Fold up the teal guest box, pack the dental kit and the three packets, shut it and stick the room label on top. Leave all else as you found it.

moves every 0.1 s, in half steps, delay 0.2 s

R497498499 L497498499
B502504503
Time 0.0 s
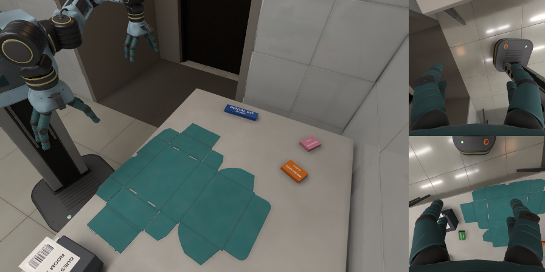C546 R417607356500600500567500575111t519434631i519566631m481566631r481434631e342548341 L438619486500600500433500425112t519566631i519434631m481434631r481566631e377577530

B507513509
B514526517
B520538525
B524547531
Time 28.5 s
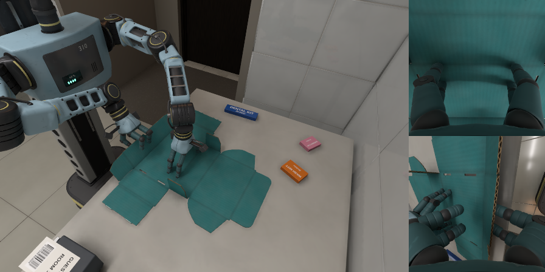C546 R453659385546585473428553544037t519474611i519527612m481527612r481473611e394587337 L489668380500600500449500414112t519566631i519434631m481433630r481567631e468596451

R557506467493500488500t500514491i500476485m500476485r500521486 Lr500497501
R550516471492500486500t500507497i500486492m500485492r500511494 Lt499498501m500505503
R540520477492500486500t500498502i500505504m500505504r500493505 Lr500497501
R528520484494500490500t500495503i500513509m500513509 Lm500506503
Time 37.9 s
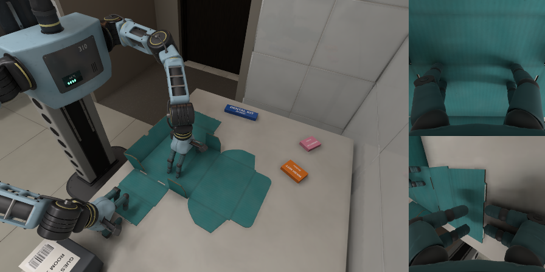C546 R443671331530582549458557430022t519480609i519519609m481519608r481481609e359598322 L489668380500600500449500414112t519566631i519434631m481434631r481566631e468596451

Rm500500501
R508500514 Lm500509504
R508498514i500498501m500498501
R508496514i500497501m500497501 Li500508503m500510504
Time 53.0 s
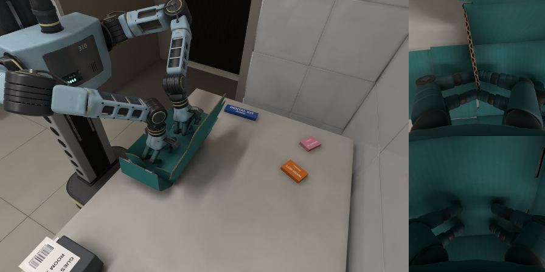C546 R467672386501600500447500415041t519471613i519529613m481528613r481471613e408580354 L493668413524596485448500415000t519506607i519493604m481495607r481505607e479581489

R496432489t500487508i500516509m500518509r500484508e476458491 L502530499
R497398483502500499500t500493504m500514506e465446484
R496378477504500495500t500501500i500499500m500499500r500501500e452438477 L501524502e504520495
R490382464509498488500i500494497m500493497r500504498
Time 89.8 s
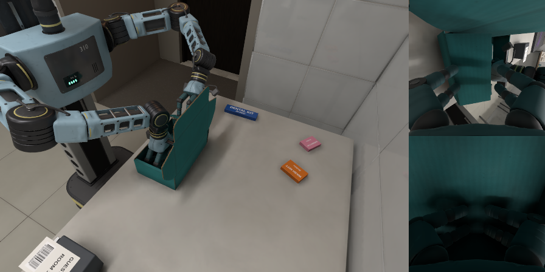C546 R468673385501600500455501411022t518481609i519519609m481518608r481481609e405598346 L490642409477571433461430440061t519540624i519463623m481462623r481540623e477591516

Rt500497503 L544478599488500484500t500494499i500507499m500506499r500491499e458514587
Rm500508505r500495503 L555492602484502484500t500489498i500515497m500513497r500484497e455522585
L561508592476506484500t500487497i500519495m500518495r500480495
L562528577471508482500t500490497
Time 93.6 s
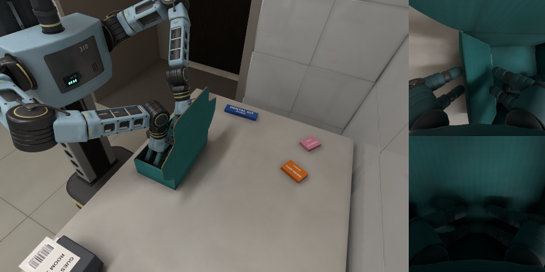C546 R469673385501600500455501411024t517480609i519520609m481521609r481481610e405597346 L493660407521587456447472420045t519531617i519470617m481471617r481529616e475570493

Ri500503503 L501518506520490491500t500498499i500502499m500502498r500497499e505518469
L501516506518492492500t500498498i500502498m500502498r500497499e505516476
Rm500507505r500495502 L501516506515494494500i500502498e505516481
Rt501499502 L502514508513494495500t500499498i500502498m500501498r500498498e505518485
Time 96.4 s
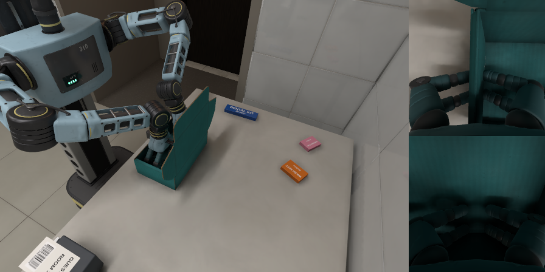C546 R468673385500600500455500411023t519480609i519520609m481520609r481480609e406597346 L494669411536593488458504409009t519514606i519489603m481488603r481515607e479582484

L497512499i500506497r500488490
Ri500502502 L497518499t500497497i500503500m500504500r500491493
Rt499500501 L497524499t500499497i500501501m500501501r500493494
L497528499t500500499r500495496
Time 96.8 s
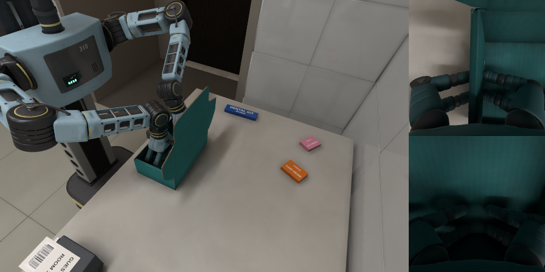C546 R468673385500600500455500411023t519480609i519520609m481520609r481481609e406597346 L494669411536593488458504409008t519513606i519489603m481489603r481515607e479582484

Rr500500501 L497530499t500501500i500500501m500500501r500496497
L500530500r500497498
Ri500502502 L500530500t500501500i500500501m500501500r500498499
Rr500499501 Lm500501500r500499500
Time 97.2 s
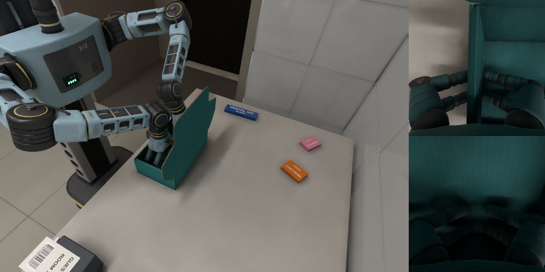C546 R468673385501600500455500411023t518481609i519520609m481520609r481481609e406597346 L494670411535593489458505409011t519514606i519487605m481487605r481514606e479582483

Lt500501500m500501500
Li500501500m500501500r500501500
Li500501500m500501500
Rm500504505
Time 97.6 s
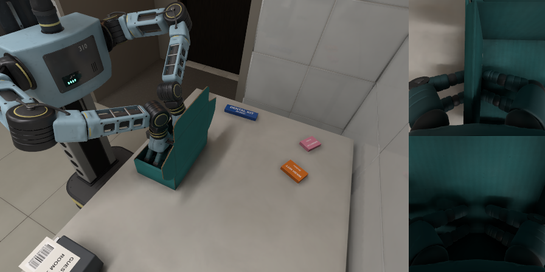C546 R468673385501600500455500411023t518481609i519520609m481520609r481481609e406598346 L494670411533594490458505409014t519515607i519486606m481485606r481513605e479583483

R502502499r500499501 L502502499500500500500
hold
Rr500498501 Lt500498500i500504499m500504499r500497500
Rt500499500m500504504r500499500
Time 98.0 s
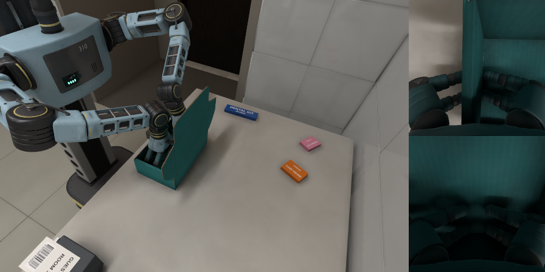C546 R468673384500600500455500411023t518480609i519519609m481519609r481481609e406598346 L493671411533594491458506409015t519516607i519485606m481485606r481514605e479583482

Rm500504503r500500499 Lt500498500m500504499
Rt500500499i500501500 Lt500498500m500504499r500497500
Lt500499500
Rm500503502 Lr500498499
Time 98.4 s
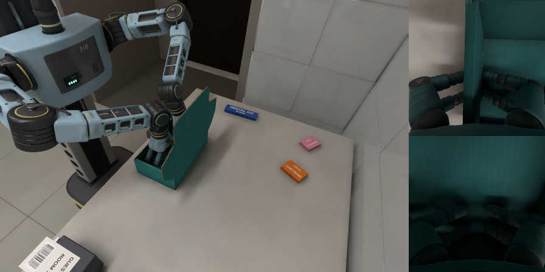C546 R469673384500600500455500411024t518480610i519521610m481520610r481480610e406597346 L494670411533594491459506409012t519514607i519486607m481486607r481513606e479583483

Ri500499499 L499506498
L502516499492504495500
L502526499489506493500
Rm500503501 L502526499
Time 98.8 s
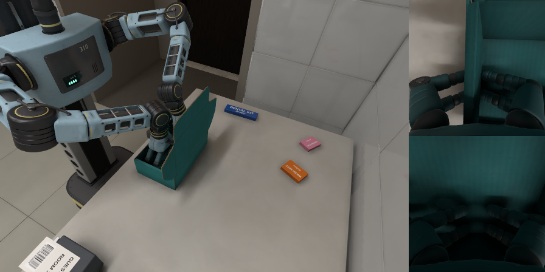C546 R469673384500600500455500411024t518480609i519521610m481520610r481480609e406597346 L494670411533594491459506409011t519513607i519486607m481486607r481512606e479582483

hold
hold
hold
hold
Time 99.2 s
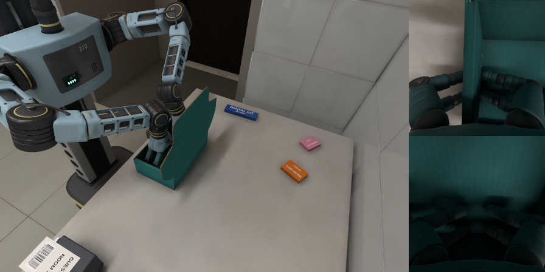C546 R468673385500600500455500411023t518480609i519520609m481520610r481480609e406597346 L494671410534593489458505409011t519513607i519486607m481485607r481511606e479583483

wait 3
Ri500499500
hold
Rm500502502
R502504499 L504520502t500499499i500506497m500506497r500498499
R499514498 L504504502t500496497i500511493m500511493r500493495
R496522498500498500500 L504488502t500495497r500492495
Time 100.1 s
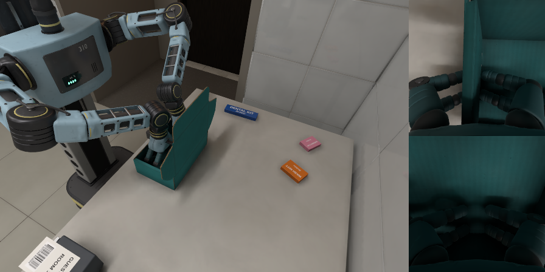C546 R468673385500600500455500411023t518480609i519519609m481520609r481480609e406598346 L494671410534593490458505409011t519513607i519486607m481485607r481511606e479583483

R496524498i500501500 L503484501t500493495i500515489m500515489r500488491
Rt500500501i500501501r500500501 L502484499t500493494i500515486m500516486r500489491
Lt500495495i500514487
Rm500502502 Lm500515486
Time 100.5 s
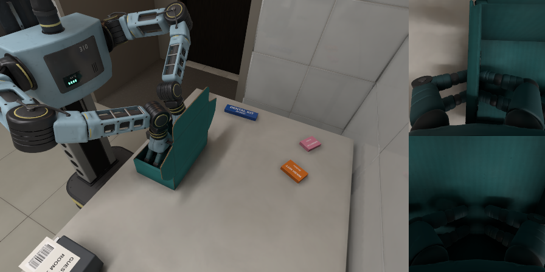C546 R468673384500600500455500411021t518481608i519519608m481519608r481481608e405598346 L494670411535593490458505409005t519509605i519488607m481488607r481508604e479582483

Rt500501501i500498500m500498500r500502500 L499492498
Rt500502500i500495499m500495499r500505499 L499498498
Rt500503499i500494498m500494498r500505498 L498502501
Ri500495499 L498506501
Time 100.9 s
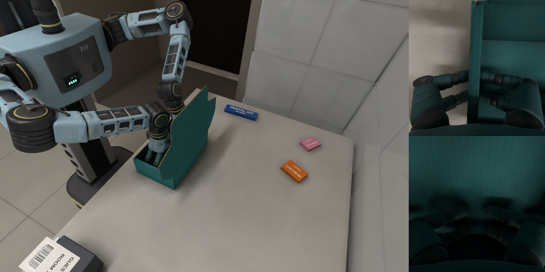C546 R469673384501600500455500411021t518481607i519519607m481520607r481481608e405597346 L494669410536593488458504410004t519509605i519489607m481489607r481508605e479582484

Rt500501500i500499500m500498500r500502500
Rt500500501i500502501m500501501r500499501 L498504501
Rt500497502i500506503m500505503r500495503
Rt500497503m500506503r500494503
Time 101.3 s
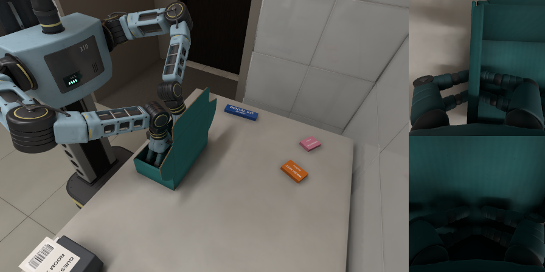C546 R469674385502600500456501410014t518483607i519513606m481514606r481486606e405598346 L494670410535593488458504409004t519509605i519489607m481489607r481508604e479582484

Rt500496504i500505503m500507504r500493504
Ri500505503m500507504r500493504 Lr500489490
Rt500496504i500505504m500507505 L498508501t500498498i500510491m500511490r500493494
Ri500506504m500507505r500493504 L498514501t500499499i500507493m500509492r500495496
Rt501495505m500508506r500493505 L498520501t500501500i500505495m500507494r500497497
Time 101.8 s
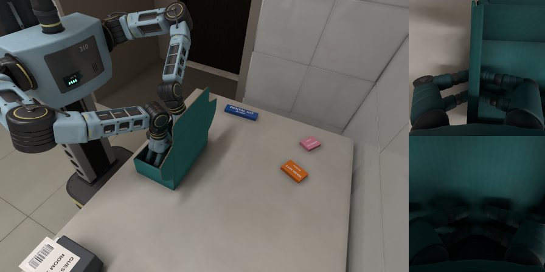C546 R469674385502600500456501410018t518482607i519517607m481517606r481483607e405598346 L494670410534593488458504410004t519509605i519489607m481489607r481508604e479582484

Ri500506505r500493505 L498524501i500504496m500505495r500498498
Ri500507505m500508506 L500528500t500501500i500504496m500504496r500500499
Rt499495505m500509506r500493505 L500530500t500501500i500503497r500501500
Lt500502501m500504498r500501501
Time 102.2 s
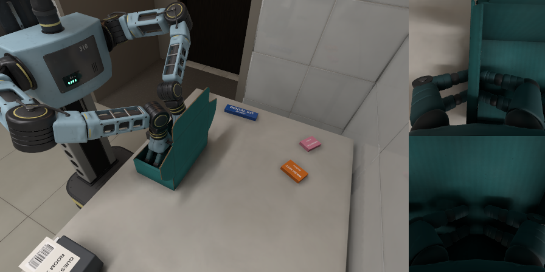C546 R468674384501600500456501410020t519481608i519518608m481518607r481481608e405598346 L494670410534593488458504410006t519510605i519488607m481488607r481508604e479583484

Rt499495505i500507505r500494505 Li500503498m500504498r500501501
Rm500509506r500494505 Li500502499m500503498r500501501
Rt501494505 L501528502
hold
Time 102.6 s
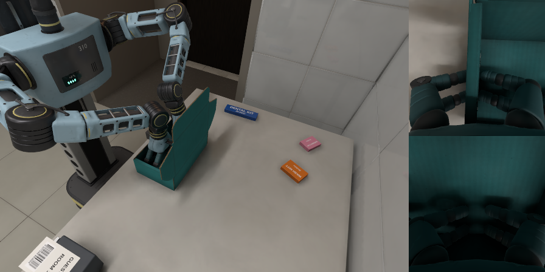C546 R468673384501600500455501411021t517481609i519519609m481519608r481480609e405598346 L494670410534593488458504410008t519512606i519487606m481487607r481509605e479583483

Rt502493505 Lm500503499
R503502498500500500500 L503502498500500500500
hold
Ri500505503r500496503
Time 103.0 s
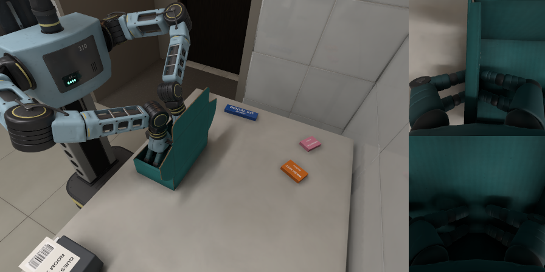C546 R468673384501600500455501411022t517481609i519520609m481520609r481479610e405598346 L494670410534593488457504410009t519512606i519487606m481486607r481510605e479583483

Rt500495502
Rt500497501i500502501m500504503r500499501
Rt501498500i500501500m500503502
R497508499t501499500i500499499m500502501r500501499 Lt500498500i500505498m500506498r500498500
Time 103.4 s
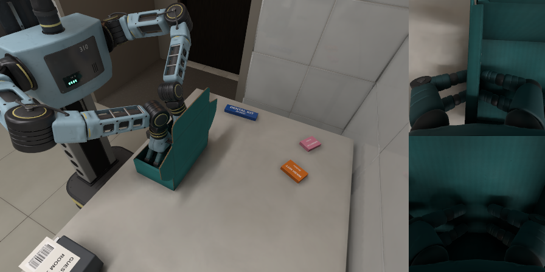C546 R469672384502600501455501411030t518477612i519523612m481523611r481477612e405597346 L495670410533594489458505409009t519512606i519487607m481486607r481510606e479583483

Rt501501499m500501501r500502499
Rt500502498i500497498r500502498 L498506501i500504498
Rt500503498i500497498m500499500r500503498 L497516502497502499500
Ri500497498 L495528503495502496500
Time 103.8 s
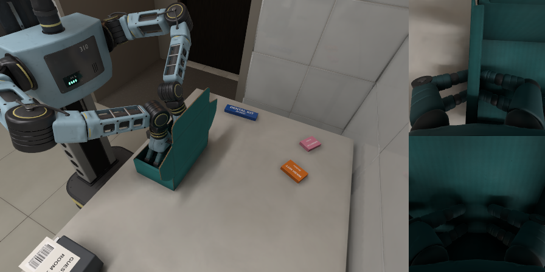C546 R469673384501600500455501411030t520477611i519523611m481523611r481478611e405597346 L495670410534593489458505410007t519511606i519488607m481487608r481510606e479583483

Rt500502499m500499500 L493532504
Rm500499500r500501499
Rm500498501 L496532505496502498500
Rt499501500m500498501
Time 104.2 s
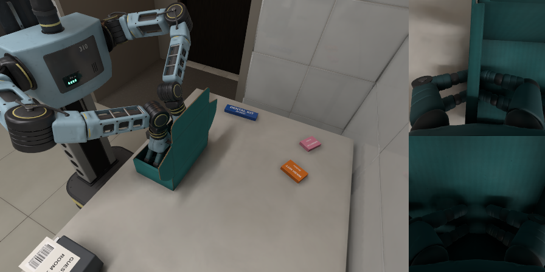C546 R469673384501600500455501411024t519479609i519520609m481522610r481480610e405597346 L494670410534593488458504410006t519511606i519488607m481487608r481509606e479583483

Rm500498501
hold
R499508503 L499526503494504494500i500502499m500503499
R497520502499500503500m500499501 L502520499494508494500i500501500m500501500
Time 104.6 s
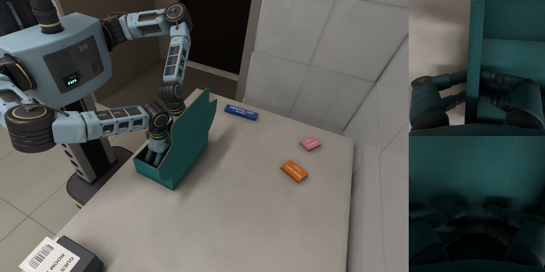C546 R469673384501600500455501411023t519480609i519520609m481520609r481480609e405597346 L494671410533594489457504410006t519511606i519488607m481487608r481509606e479583483

R495526503m500499501 L504514495493510492500t500502500i500498500m500498500r500502500
R495528503 L505506497t500504500i500497500m500497500r500504500
R494524501t500495501i500504501m500504502r500495501 L503498498494506494500t500502500i500500499m500499499r500502500
R496514500i500505502m500505503 L504486500t500503500i500499499m500498499r500503500
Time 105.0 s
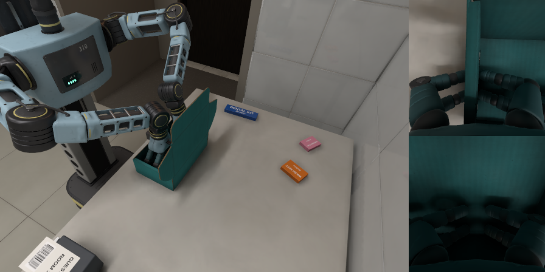C546 R468673384501600500455500410022t518481608i519519608m481519608r481481608e405598346 L494670409533594488455504411009t519511606i519486607m481485608r481510606e479583483

R496492500t500491503i500509503m500509504r500491503 L503466501t500509501i500492500m500492500r500510501
R495454503t500490504i500510504m500511505r500490504 L501438502t500510502i500490501m500491501r500511502
R496414500t500490504i500510504m500511505r500491504 L496414505t500509503i500490503m500492502r500511503
R495384499t500497501i500503501m500504501r500498501 L493396511501500502500t500516512i500482514m500483513r500519513e488452530
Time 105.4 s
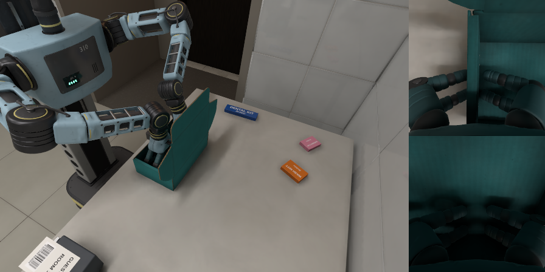C546 R468673384500600500455500410030t518477609i519523608m481522609r481477609e405598346 L495667409535593485453503412020t519518607i519482607m481481608r481516606e479582485

R488382491t500491507i500510508m500509507r500490508 L486394527503500510500t500520521i500481521m500485519r500522522e486454543
R475398473499502498500t500485517i500513517m500512516r500488517 L477408555508500518500t500517518r500518519
R462418451497502495500t500488516i500511516m500511515 L469424581510502529500i500491510m500490511r500511511
R446438427495502491500i500508511m500508511r500492511 L463434598513502534500
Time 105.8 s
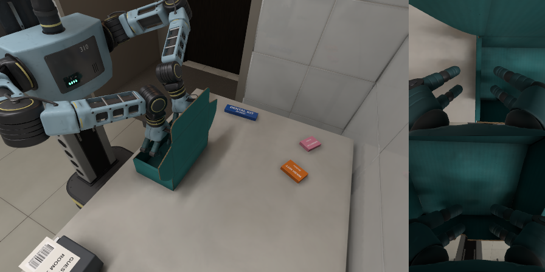C546 R467656383501600500455500410044t519469615i519530614m481530614r481470614e403591344 L494651412533593485453503412058t519537623i519463623m481465622r481536622e477575491

R435450413494504490500t500497504i500506505m500505505r500494505 L464444593513502534500
R427458404492504491500 L473464565510502524500
R425462400492504491500e394484446
R425464400493504492500
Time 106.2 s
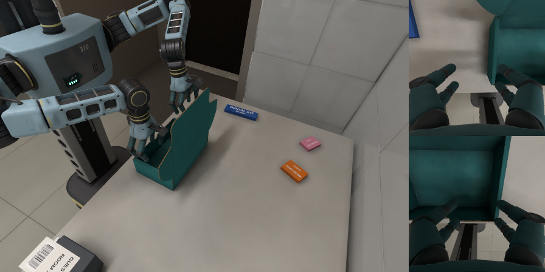C546 R459646372506600497454501411066t518459629i519541628m481541628r481459628e392585336 L489640426517598490452500412069t519543629i519457629m481457629r481543629e475573505

R434468411495504491500
R454478441
hold
hold
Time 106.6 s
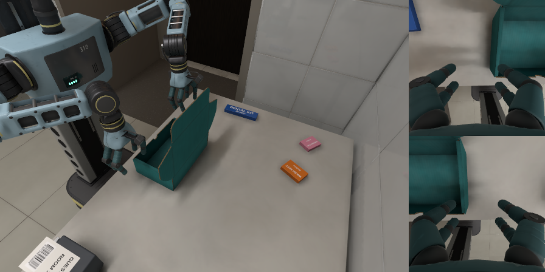C546 R449641358511599494452500412070t518457629i519543629m481543629r481457629e374583327 L487639429513599492451499413069t519543629i519457629m481457629r481543629e475573509

hold
hold
hold
hold
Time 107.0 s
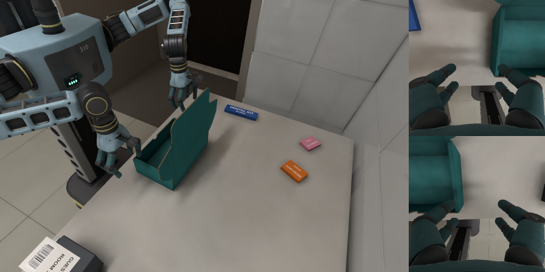C546 R447639354512599493452500412070t518457629i519543629m481543629r481457629e370584326 L488639429513599492452499413069t519543629i519457629m481457629r481543629e475573509

R496500500 L497500502
R494500501
hold
R496498500
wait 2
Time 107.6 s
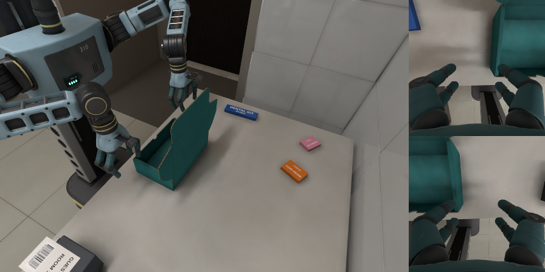C546 R446639354512599493452500412070t518457629i519543629m481543629r481457629e370584326 L487639429513599492451499413069t519543629i519457629m481457629r481543629e475573509

hold
Lt500501500
Lt500505502i500495502m500495502r500505502
Lt500513503i500487503m500487503r500513503
Lt500519502i500481502m500481502r500519502
Lt500518500i500481501m500481500r500519501
hold
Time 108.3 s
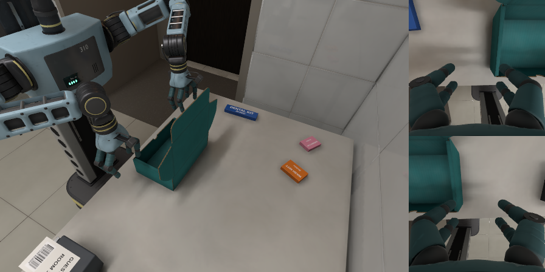C546 R446639354512599493452500412070t518457629i519543629m481543629r481457629e369584326 L487639429513599492451499413079t519548631i519453630m481453631r481547630e475573509

hold
Lm500498500
hold
Rm500501500
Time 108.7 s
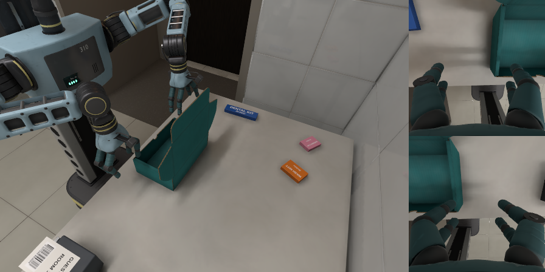C546 R446639354512599493452500412070t518457629i519543629m481543629r481457629e369584326 L487639429513599492451499413112t519565631i519435631m481435631r481565631e475573509

Rt500495501i500504502m500505502r500496502
Rt500487503i500512503m500513503r500488503
Rt500481503i500519503m500519503r500481503
Rt500482501i500519501m500519501r500481501
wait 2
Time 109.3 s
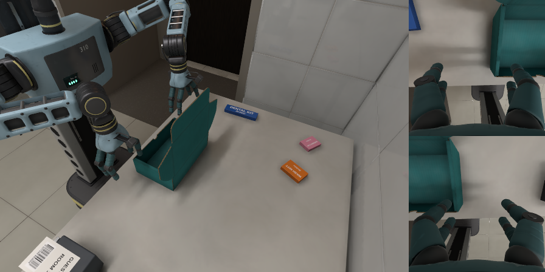C546 R446639354512599493452500412085t518449631i519550631m481550631r481450631e369584326 L487639429513599492451499413112t519566631i519434631m481434631r481566631e475573509

hold
hold
R455496491t500508500i500492500m500492500r500508500 L532500530501498502500t500491500i500509500m500509500r500491500
R411492483501502502500t500512500i500488500m500488500r500512500 L568500560501496502500t500487500i500512500m500512500r500488500
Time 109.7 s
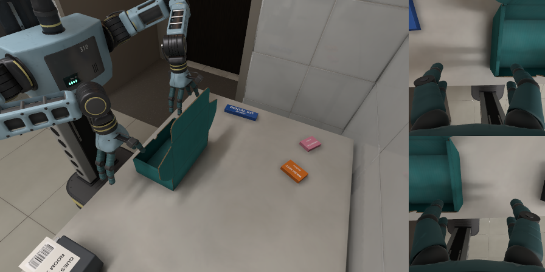C546 R446639354512599493452500412111t518434631i519566631m481566631r481434631e369584326 L487639429513599492451499413112t519566631i519434631m481434631r481566631e475573509

R376488475502502503500i500488500m500488500 L594500581501494502500t500488500i500511500m500512500r500489500e491524556
R365488475502504503500t500510499i500489499m500489499r500510499 L604500583503494501500t500488500i500511500m500511500r500490500e492522546
R361488473501504506500t500510500i500489500m500489500r500511500 L613504573503494501500t500488500i500511500m500511500r500489500e497518527
R368490473t500510500i500489500m500489500r500511500 L621510559503494501500t500488500i500511500m500511500r500489500e505518504
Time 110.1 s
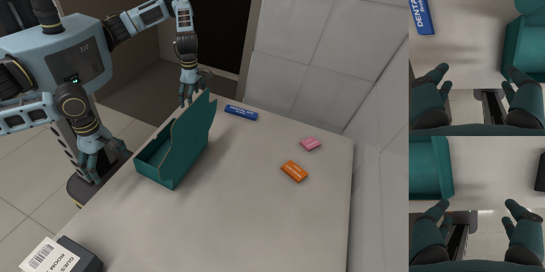C546 R435638351512599494451500413095t518445632i519556631m481556631r481444632e359585324 L496640436511599493453499412095t519554631i519444631m481444631r481556632e474576515

R406494481t500503500i500494500m500494500r500506500 L629516542503494501500t500490500i500511500m500511500r500490500e513516479
R447496492t500503500i500497500m500497500r500503500 L635520532t500495500i500510500m500504500r500490500e521516457
Rt500503500i500495500m500495500r500505500 L639520523502494499500t500497500i500504500m500504500r500497500
Rt500509500i500487500m500487500r500513500 L639522520502494499500i500504500m500504500r500496500
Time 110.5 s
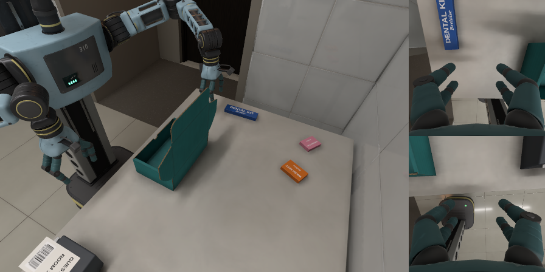C546 R414637347510599494450500413074t518455631i519545631m481545631r481455631e338591325 L518641447510599494456499410067t519540631i519457632m481457631r481544632e474579517

R497500499501500502500t500502500i500496500m500496500r500504500 L637522517502494499500t500498500m500503500
Ri500502500m500502500r500499500 L629520515502496499500t500493499i500510499m500509499r500491499
L593514508t500497500i500503500m500503500r500497500
L550508506t500501500i500499500m500501500r500499500
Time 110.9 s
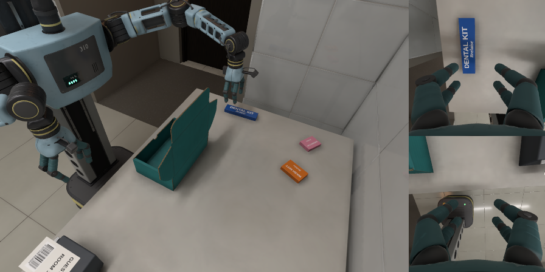C546 R412637347509599494450500413061t518460631i519537631m481537631r481462631e335592325 L541645450508600496459499409060t519538631i519461632m481461631r481540632e479582506

Rt500499500 Li500496500m500498500
Lm500498500r500502500
hold
hold
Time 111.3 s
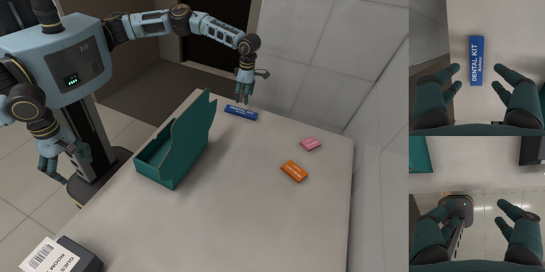C546 R412637347509599494450500413068t518458631i519543631m481543631r481458631e335592325 L550646451509600496460500408058t519537631i519463631m481463631r481537631e481587495

L501538502
L504576502
L505602504
L503602505
